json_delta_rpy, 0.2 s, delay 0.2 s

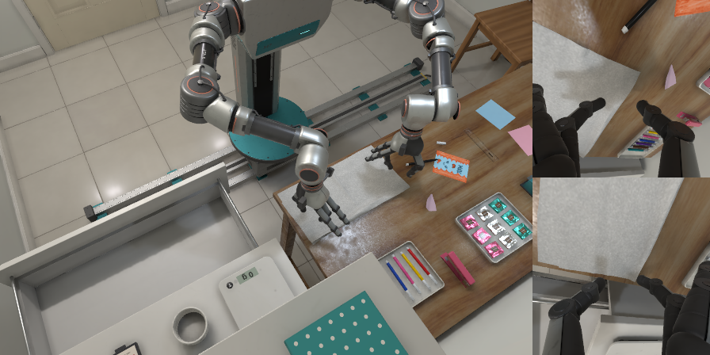R 730 -266 832, 18 3 -98, 89 42 17, 45, tips 0 -32 145, 23 102 129, 0 30 147, -23 103 129. L 738 62 837, 25 -7 -97, 88 44 20, 45, tips 0 32 145, 23 -103 129, 0 -31 146, -23 -103 129. Base. Camera 1056 -612 1857, -43 24 -87, 48 88 1

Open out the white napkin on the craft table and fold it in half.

{"right": {"position": {"x": -12.7, "y": -0.3, "z": 5.1}, "rotation": {"roll": -1.1, "pitch": 1.3, "yaw": 8.1}, "grip": 0.35}, "left": {"position": {"x": -15.9, "y": -0.9, "z": 4.1}, "rotation": {"roll": -0.4, "pitch": 1.7, "yaw": 7.9}, "grip": 0.35}}
